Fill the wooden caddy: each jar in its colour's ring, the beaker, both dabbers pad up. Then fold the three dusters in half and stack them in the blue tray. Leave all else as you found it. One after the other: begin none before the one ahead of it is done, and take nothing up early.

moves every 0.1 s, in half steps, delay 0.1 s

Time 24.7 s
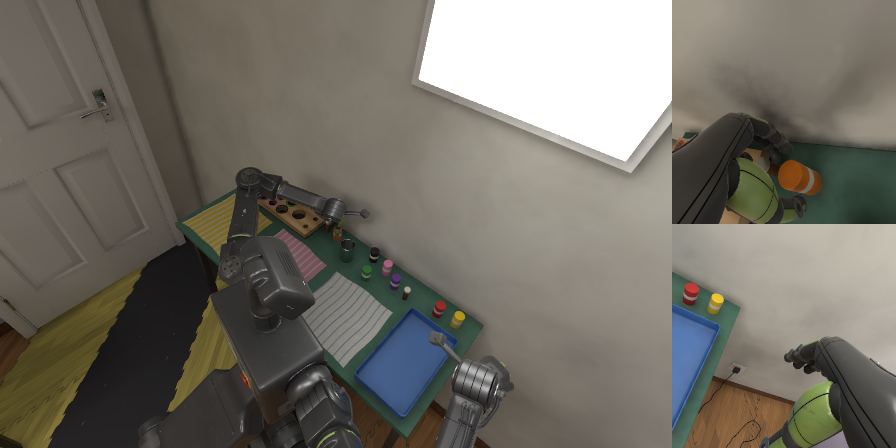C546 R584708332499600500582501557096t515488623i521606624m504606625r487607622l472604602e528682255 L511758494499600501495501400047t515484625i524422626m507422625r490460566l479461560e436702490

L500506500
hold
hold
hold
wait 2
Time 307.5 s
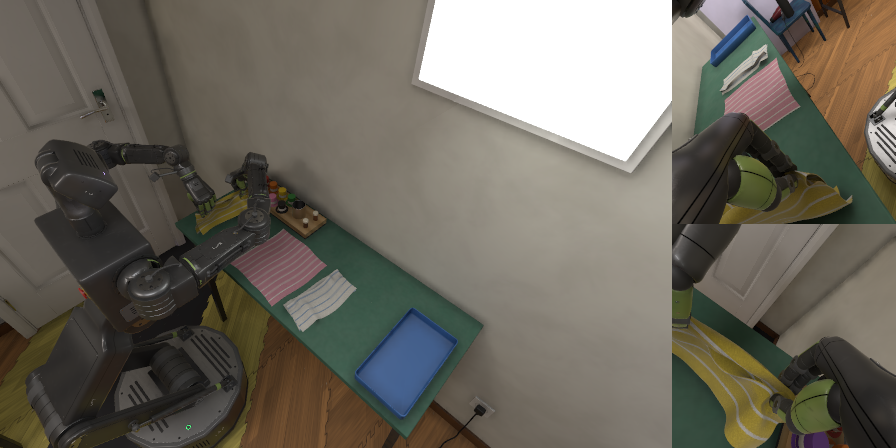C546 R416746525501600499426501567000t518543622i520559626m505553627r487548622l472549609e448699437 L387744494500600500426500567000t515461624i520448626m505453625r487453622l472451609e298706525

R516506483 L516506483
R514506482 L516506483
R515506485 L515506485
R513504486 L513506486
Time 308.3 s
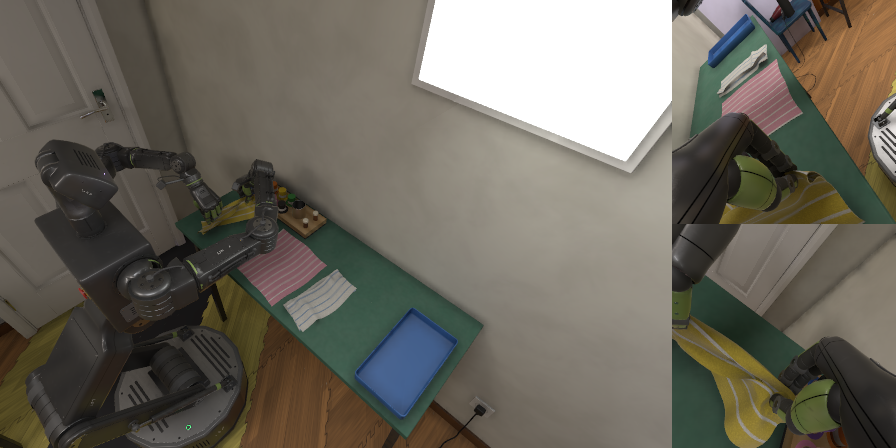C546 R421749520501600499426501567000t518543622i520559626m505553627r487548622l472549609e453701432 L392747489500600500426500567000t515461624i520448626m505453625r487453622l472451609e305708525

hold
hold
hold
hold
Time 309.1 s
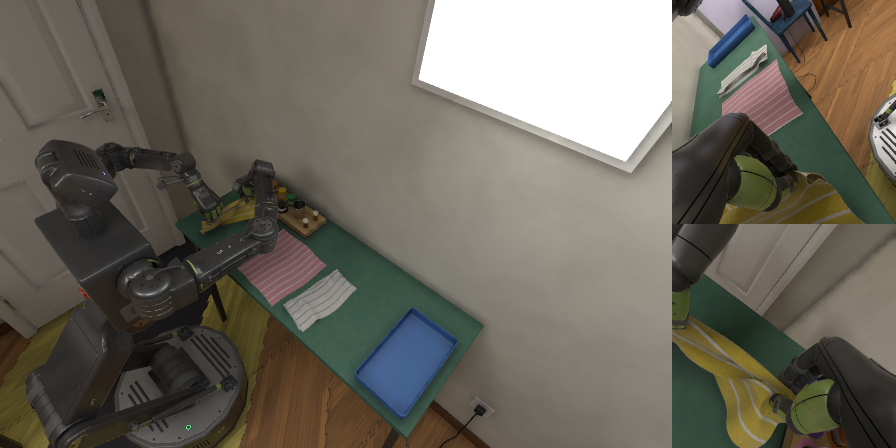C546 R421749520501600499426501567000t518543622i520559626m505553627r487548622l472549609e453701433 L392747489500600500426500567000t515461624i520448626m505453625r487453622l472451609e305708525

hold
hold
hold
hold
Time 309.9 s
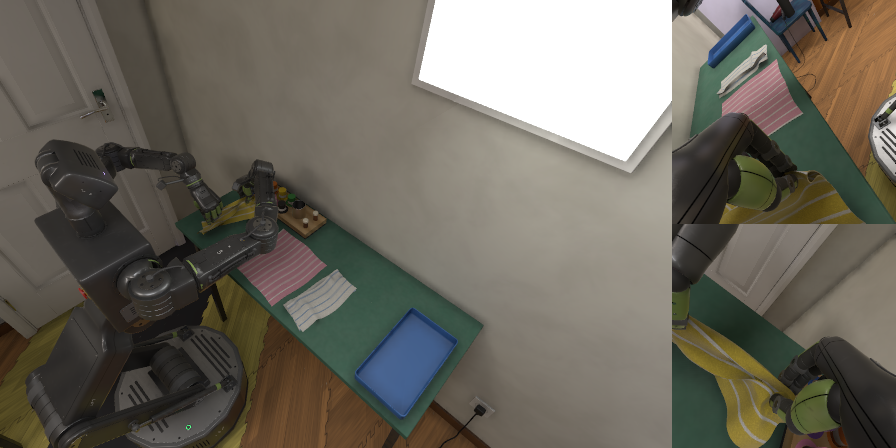C546 R421749520501600499426501567000t518543622i520559626m505553627r487548622l472549609e453701433 L392747489500600500426500567000t515461624i520448626m505453625r487453622l472451609e305708525

hold
hold
hold
hold
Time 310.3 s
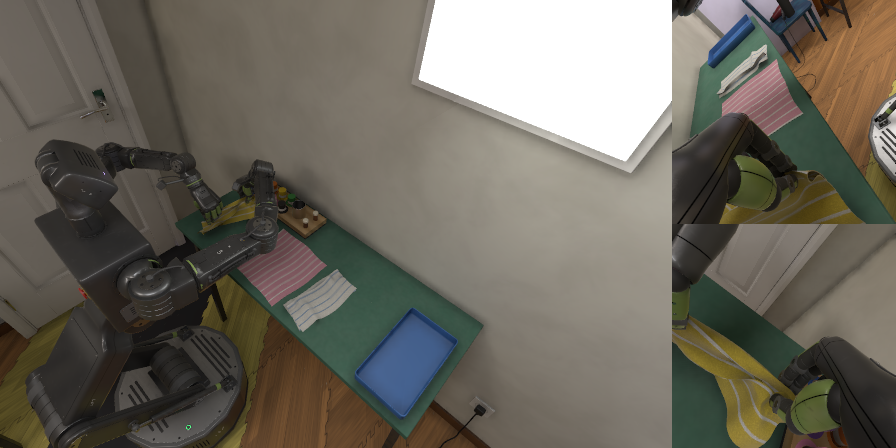C546 R421749520501600499426501567000t518543622i520559626m505553627r487548622l472549609e453701433 L392747489500600500426500567000t515461624i520448626m505453625r487453622l472451609e305708525

hold
hold
hold
hold
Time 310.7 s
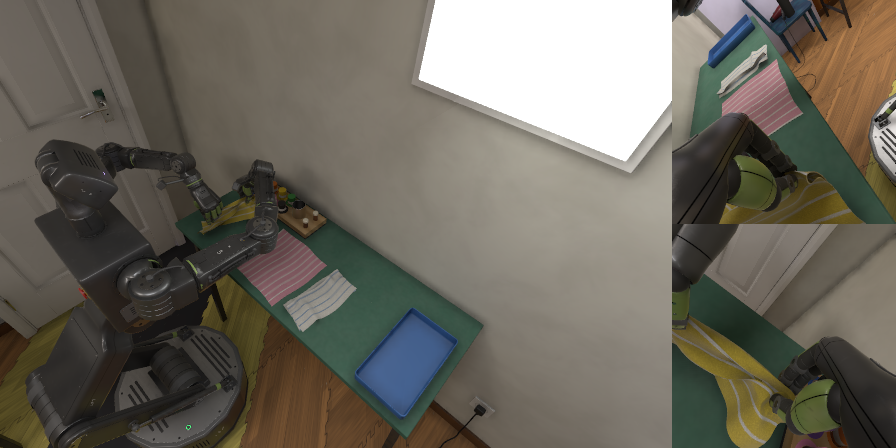C546 R421749520501600499426501567000t518543622i520559626m505553627r487548622l472549609e453701433 L392747489500600500426500567000t515461624i520448626m505453625r487453622l472451609e305708525

hold
hold
hold
hold
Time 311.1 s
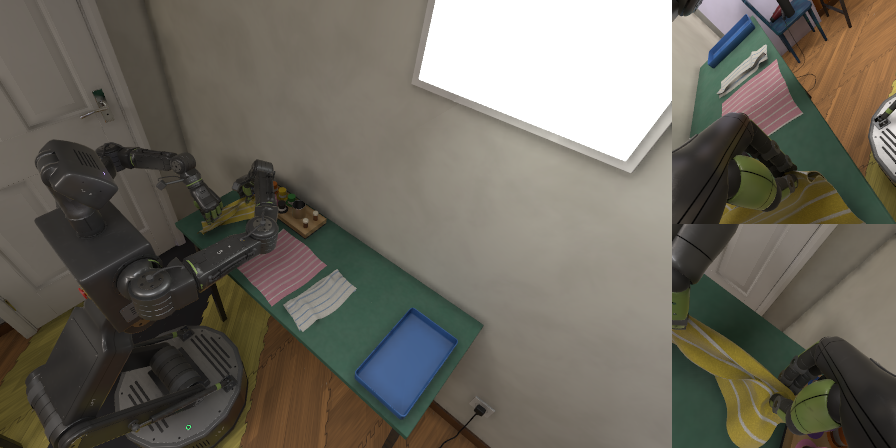C546 R421749520501600499426501567000t518543622i520559626m505553627r487548622l472549609e453701433 L392747489500600500426500567000t515461624i520448626m505453625r487453622l472451609e305708525

hold
hold
hold
hold
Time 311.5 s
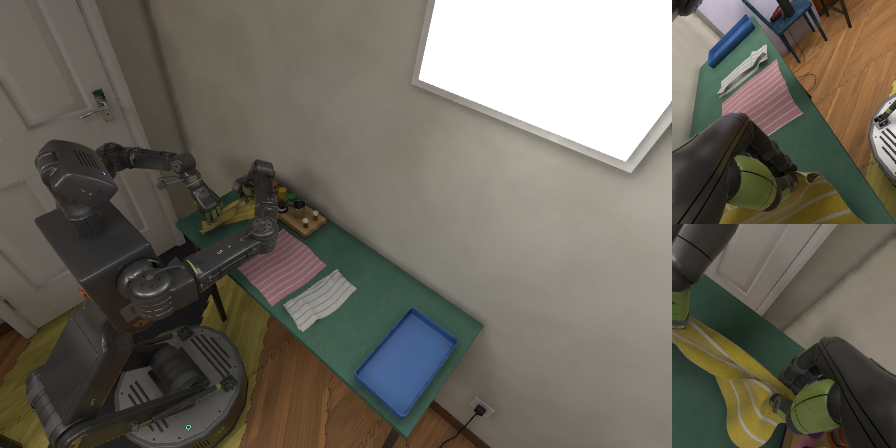C546 R421749520501600499426501567000t518543622i520559626m505553627r487548622l472549609e453701433 L392747489500600500426500567000t515461624i520448626m505453625r487453622l472451609e305708525

hold
hold
hold
hold
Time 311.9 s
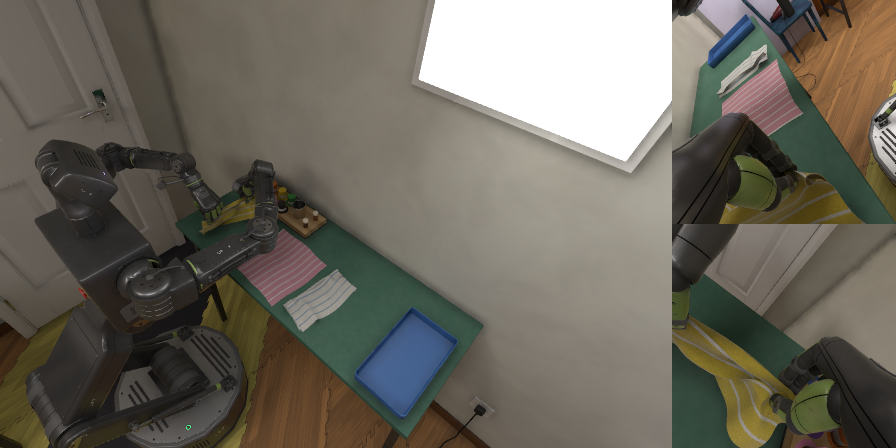C546 R421749520501600499426501567000t518543622i520559626m505553627r487548622l472549609e453701433 L392747489500600500426500567000t515461624i520448626m505453625r487453622l472451609e305708525

hold
hold
hold
hold
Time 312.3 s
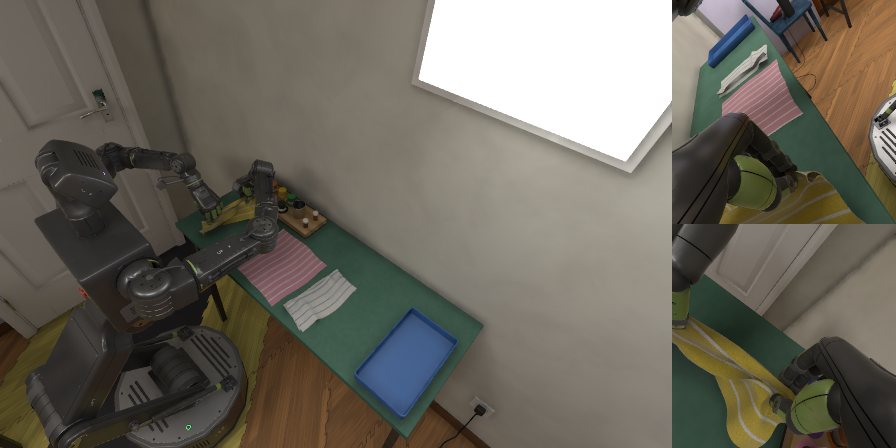C546 R421749520501600499426501567000t518543622i520559626m505553627r487548622l472549609e453701433 L392747489500600500426500567000t515461624i520448626m505452625r487453622l472451609e305708525

hold
hold
hold
hold
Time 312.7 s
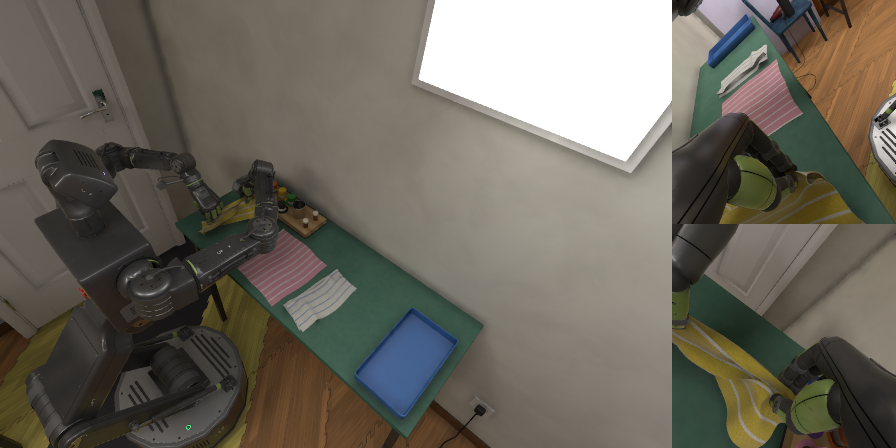C546 R421749520501600499426501567000t518543622i520559626m505553627r487548622l472549609e453701433 L392747489500600500426500567000t515461624i520448626m505452625r487453622l472451609e305708525

hold
hold
hold
hold
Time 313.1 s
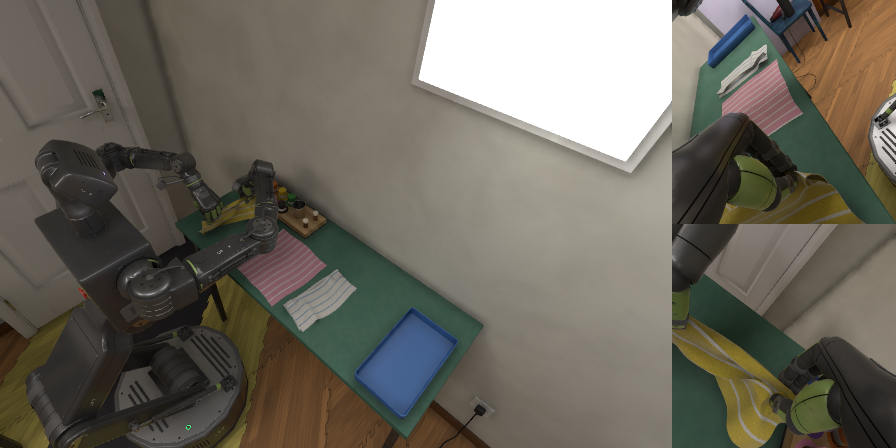C546 R421749520501600499426501567000t518543622i520559626m505553627r487548622l472549609e453701433 L392747489500600500426500567000t515461624i520448626m505452625r487453622l472451609e305708525

hold
hold
hold
hold
hold
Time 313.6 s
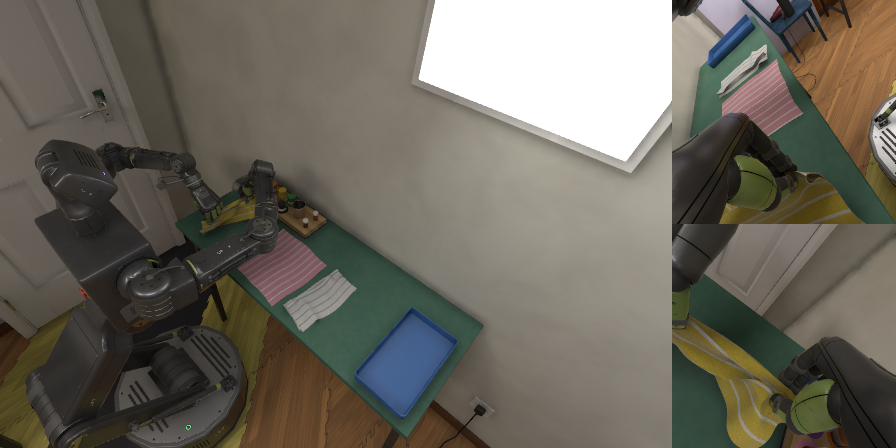C546 R421749520501600499426501567000t518543622i520559626m505553627r487548622l472549609e453701433 L392747489500600500426500567000t515461624i520448626m505452625r487453622l472451609e305708525

hold
hold
hold
hold
hold
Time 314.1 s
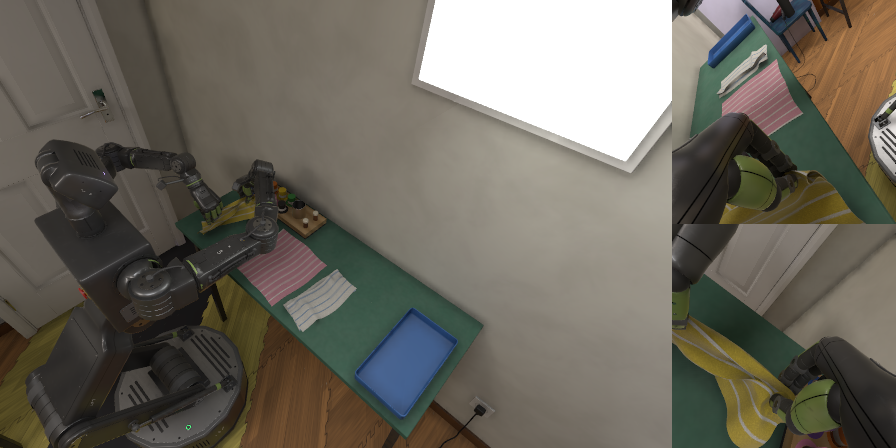C546 R421749520501600499426501567000t518543622i520559626m505553627r487548622l472549609e453701433 L392747489500600500426500567000t515461624i520448626m505452625r487453622l472451609e305708525

hold
hold
hold
hold
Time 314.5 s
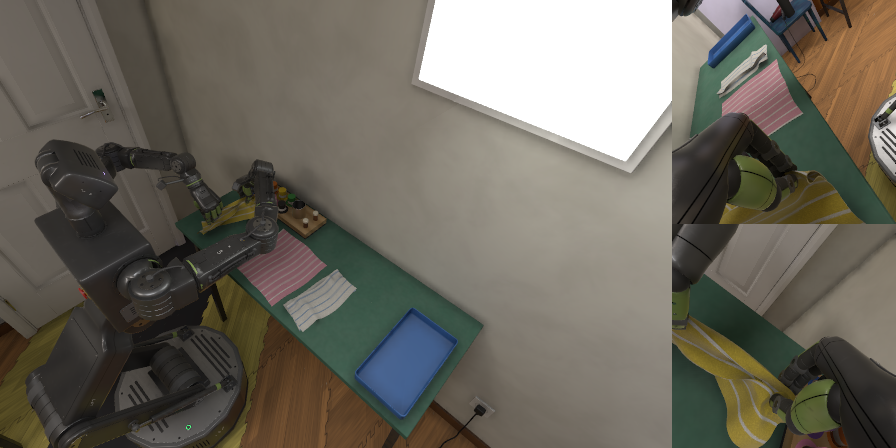C546 R421749520501600499426501567000t518543622i520559626m505553627r487548622l472549609e453701433 L392747489500600500426500567000t515461624i520448626m505452625r487453622l472451609e305708525

hold
hold
hold
hold
hold
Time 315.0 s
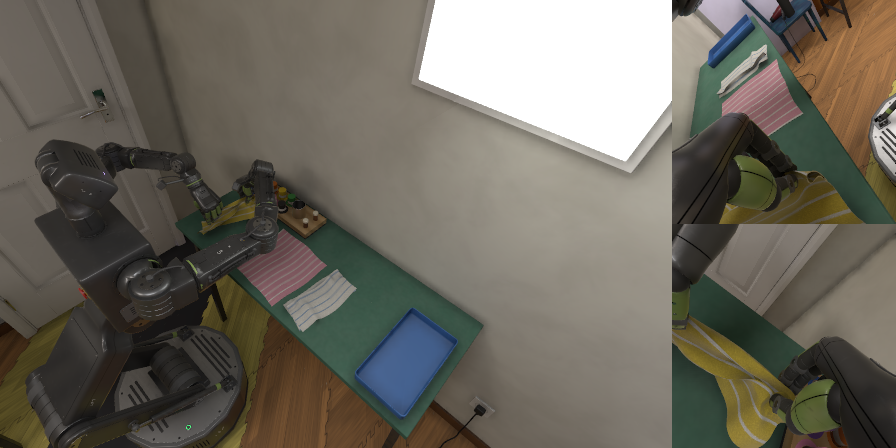C546 R421749520501600499426501567000t518543622i520559626m505553627r487548622l472549609e453701433 L392747489500600500426500567000t515461624i520448626m505452625r487453622l472451609e305708525

hold
hold
hold
hold
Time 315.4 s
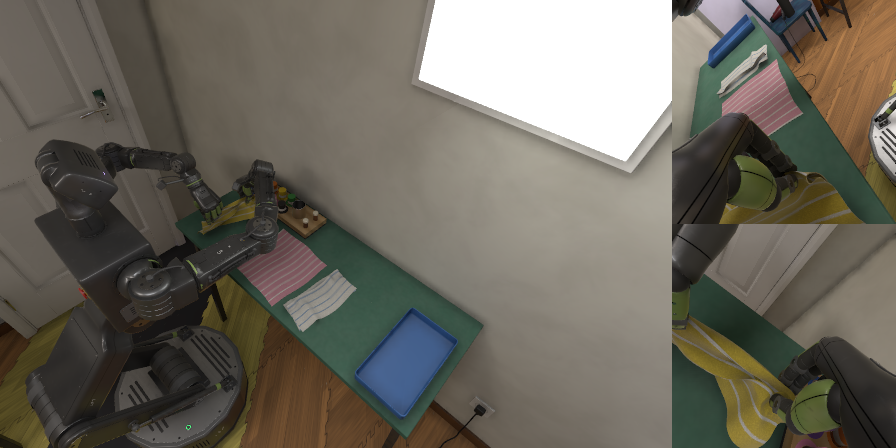C546 R421749520501600499426501567000t518543622i520559626m505553627r487548622l472549609e453701433 L392747489500600500426500567000t515461624i520448626m505452625r487453622l472451609e305708525

hold
hold
hold
hold
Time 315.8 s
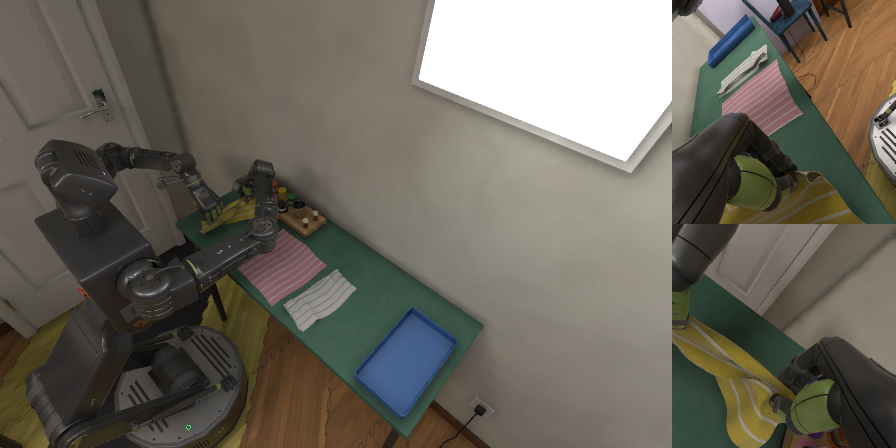C546 R421749520501600499426501567000t518543622i520559626m505553627r487548622l472549609e453701433 L392747489500600500426500567000t515461624i520448626m505452625r487453622l472451609e305708525

hold
hold
hold
hold
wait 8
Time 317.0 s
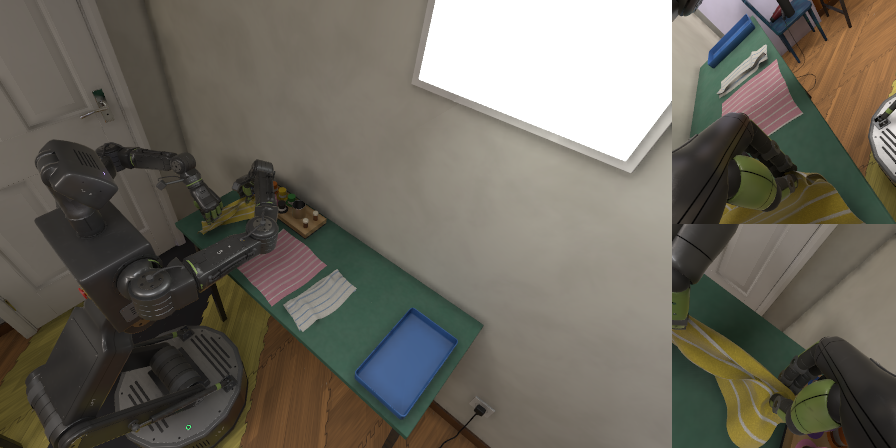C546 R421749520501600499426501567000t518543622i520559626m505553627r487548622l472549609e453701433 L392747489500600500426500567000t515461624i520448626m505452625r487453622l472451609e305708525

hold
hold
hold
hold
